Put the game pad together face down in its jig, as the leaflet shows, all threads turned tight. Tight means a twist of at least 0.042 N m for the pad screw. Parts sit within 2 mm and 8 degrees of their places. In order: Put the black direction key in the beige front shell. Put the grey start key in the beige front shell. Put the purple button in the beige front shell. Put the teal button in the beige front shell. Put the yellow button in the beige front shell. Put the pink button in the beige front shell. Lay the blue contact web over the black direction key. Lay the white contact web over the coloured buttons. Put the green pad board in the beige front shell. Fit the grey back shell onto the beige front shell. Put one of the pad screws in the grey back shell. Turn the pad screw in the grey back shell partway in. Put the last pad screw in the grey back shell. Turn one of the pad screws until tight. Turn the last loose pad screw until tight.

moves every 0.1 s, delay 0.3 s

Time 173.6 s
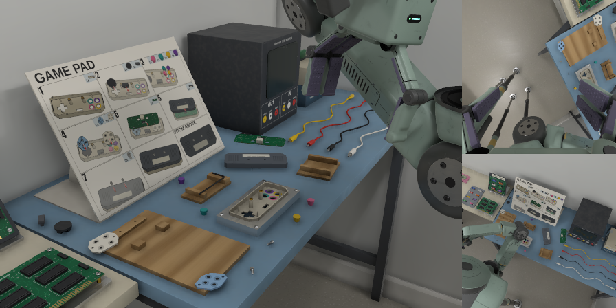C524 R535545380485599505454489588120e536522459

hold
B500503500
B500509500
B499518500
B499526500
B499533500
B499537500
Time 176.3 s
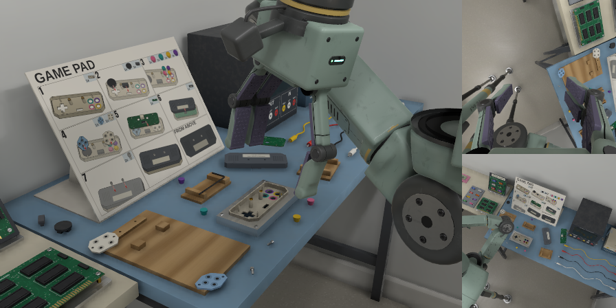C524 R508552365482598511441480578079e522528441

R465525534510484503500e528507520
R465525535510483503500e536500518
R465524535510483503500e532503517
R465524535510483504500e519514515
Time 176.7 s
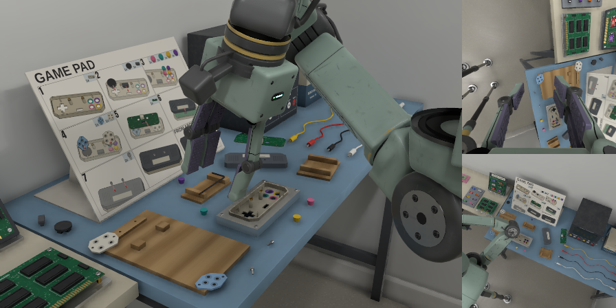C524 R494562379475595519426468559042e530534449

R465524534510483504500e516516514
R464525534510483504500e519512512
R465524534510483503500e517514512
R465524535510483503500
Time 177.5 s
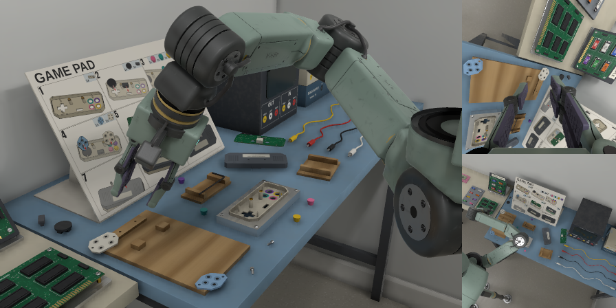C524 R465582407457586528412453508039e545545461

R465524535510483503500
R466524534509484504500
R469522531508485503500
R473518527508487503500
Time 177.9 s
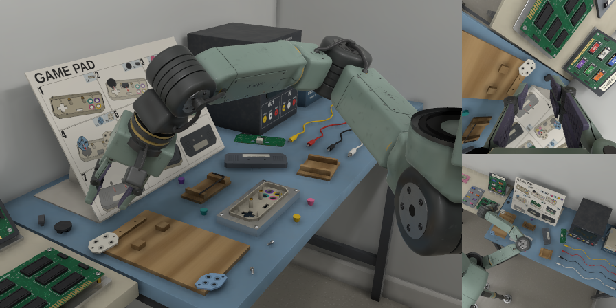C524 R450593422447580528415451480039e550554464

R481512518505491502500e504513503
R489506510503495502500e502511502
R494503505e501505501
R496502504501498501500e500503500
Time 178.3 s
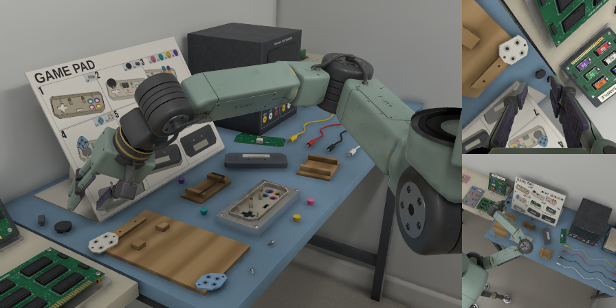C524 R439601433440576526422452460039e552561466

hold
R499500501
hold
hold
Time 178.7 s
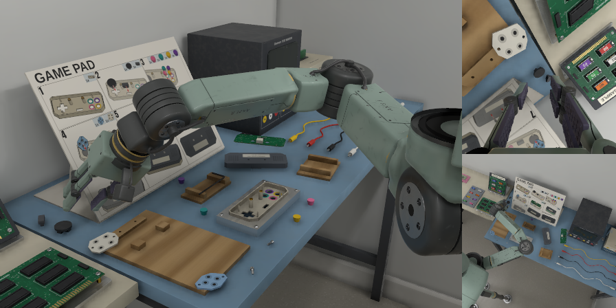C524 R437602434438574525424452457039e552563466

R496503501500495492500
R492505502499488485500
R489506503498483479500
R488507503498481477500
R487508503498480475500
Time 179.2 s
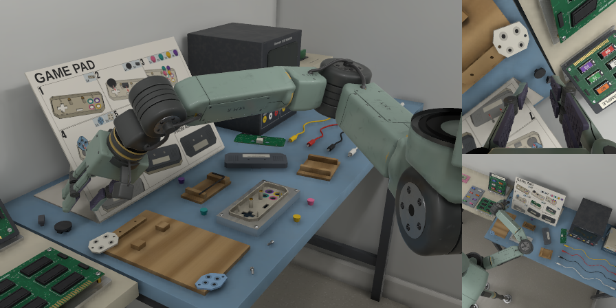C524 R436603435444581520423459451039e549560465

R487509502498480475500
R487509503498480475500
R487509502499481476500
R489512501499485481500
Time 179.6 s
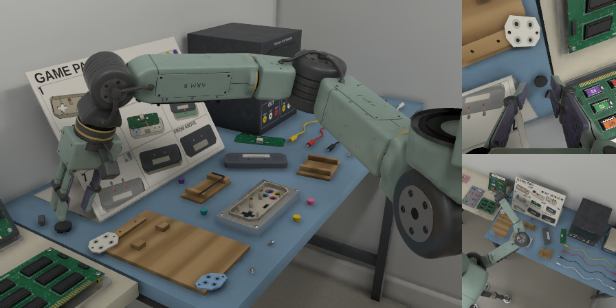C524 R431606436472596506430483431039e534557460

R493514501500491489500
R497515502500496494500
R499512501
R500507500
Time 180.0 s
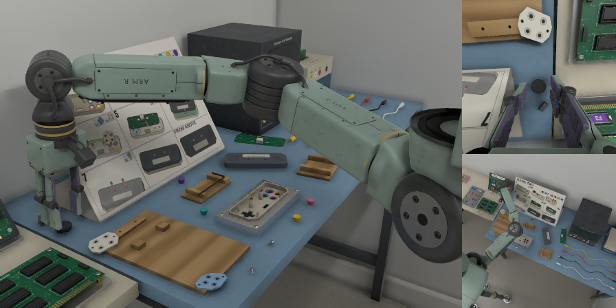C524 R426611437498600500444499417039e516558450

hold
R500500501
hold
R500500500500499500487
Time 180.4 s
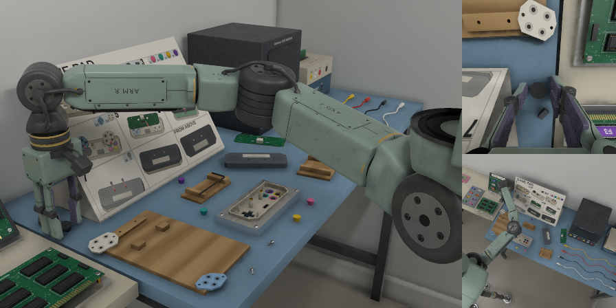C524 R426614437500600500444500417039e515559450

hold
hold
hold
R500498500
R500488500
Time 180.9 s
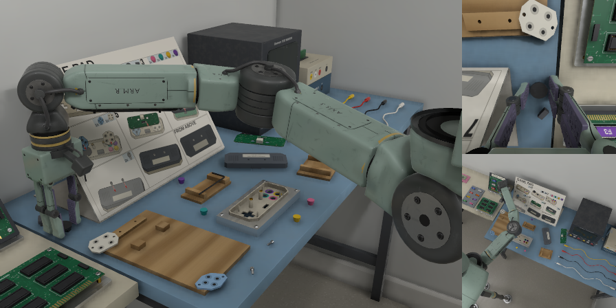C524 R426614437500600500445500416030e515560450

R503477501500501501495
R517474502499502501500
R535479504498503501500
R548489506497504500500
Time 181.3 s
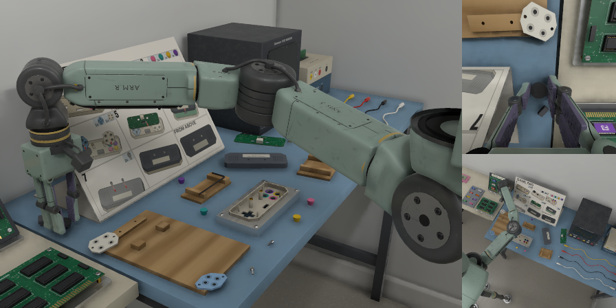C524 R426609437500600500445500417029e516557450

R556496507496505500500e552503527
R558500507495505500500
R558501507495505500500
R558501506495505500500
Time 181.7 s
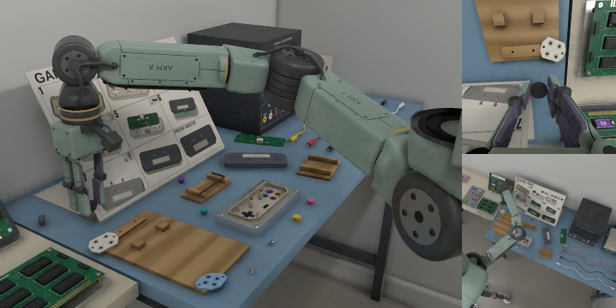C524 R444604439498600497441496420029e533555459

R558500506496505500500
R559500507496506500500
R558500507496506500500
R558501507495505500500
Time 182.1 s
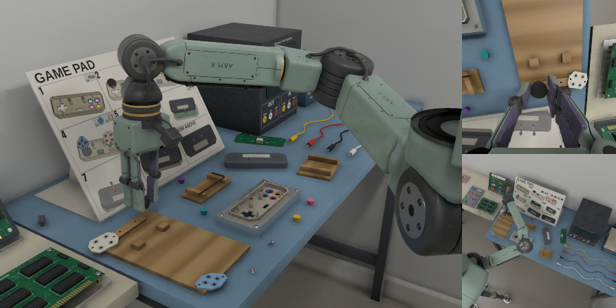C524 R468604442496600492435491424029e558558466

R558500507495505500500
R558501506495505500500
R553501506496504500500
R541504504497503500500
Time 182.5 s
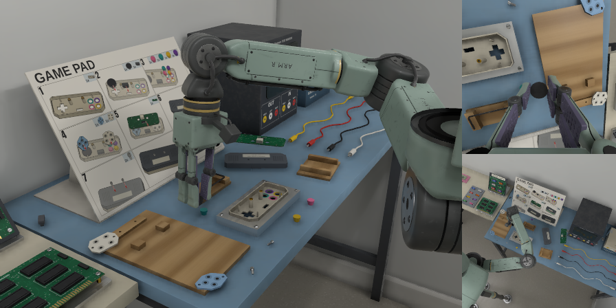C524 R492604444493599486430486430029e584562466

R526507503498502500500
R513506501
hold
hold
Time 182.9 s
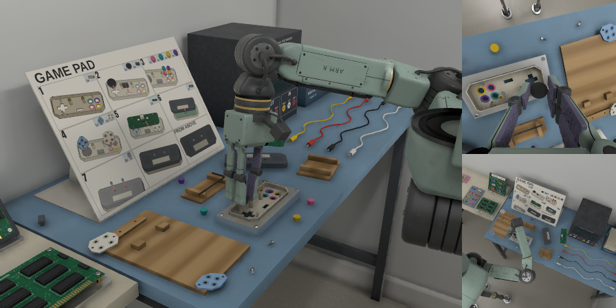C524 R509605446492598483427482434029e602567462

hold
R501507501
R501513501
R501515501
R500511500
